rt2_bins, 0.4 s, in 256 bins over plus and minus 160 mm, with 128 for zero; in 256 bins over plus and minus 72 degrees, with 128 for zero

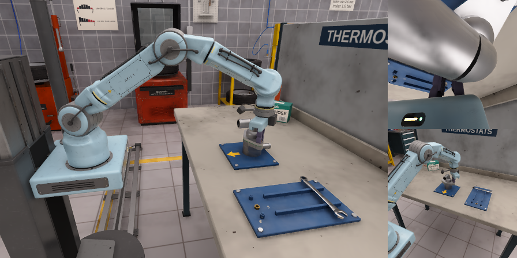R 684 -140 95, 0 0 -100, 70 72 1, 12. Base. Camera 312 -816 440, 17 90 -39, 98 -19 0

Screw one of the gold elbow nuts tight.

0 130 126 127 128 128 67 255 128 128 128
